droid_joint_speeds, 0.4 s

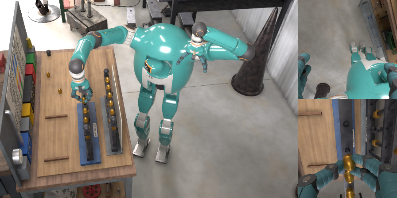R joints 122 49 -103 39 -58 103 77, 592 -283 1164, -5 3 -100, -45 89 5, 8, tips 0 -12 144, 12 15 146, -12 11 145. L joints 131 80 -65 112 -42 113 -15, 276 208 1275, 0 0 -100, 0 -100 0, 126, tips 0 75 145, 12 -74 147, -12 -74 147. Torso joints 474. Base. Camera 1637 293 2446, -66 -15 -73, -28 96 6

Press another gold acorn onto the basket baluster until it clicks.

[-0.01, 0.16, 0.00, 0.32, 0.00, -0.12, 0.12, 1.00, 0.000, 0.000, 0.003, 0.000, -0.003, 0.000, 0.000, 0.000, 0.000, 0.00, 0.00, 0.00, 0.00, 0.00, 0.00, 0.00, 0.00, 0.000, 0.000, 0.000, 0.000, 0.000, 0.000, 0.000, 0.000, 0.000, 0.000, 0.000, 0.000, 0.000]
